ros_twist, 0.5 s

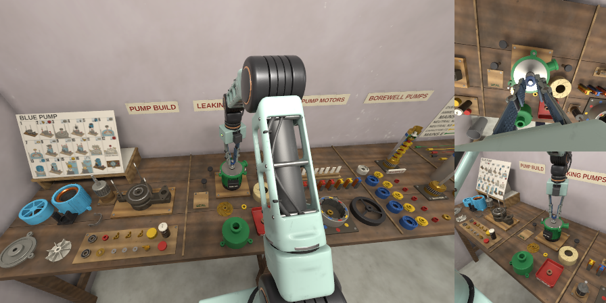R 598 -19 191, 0 0 -100, 29 -96 0, 25. Base. Camera 2 119 779, 73 -14 -66, -19 -98 0

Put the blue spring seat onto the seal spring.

twist: {linear: {x: 0.000, y: 0.000, z: -0.022}, angular: {x: 0.00, y: 0.00, z: 0.00}}
gripper: {position: 0.014}
cmd_vel: {linear: {x: 0.000, y: 0.000}, angular: {z: 0.000}}
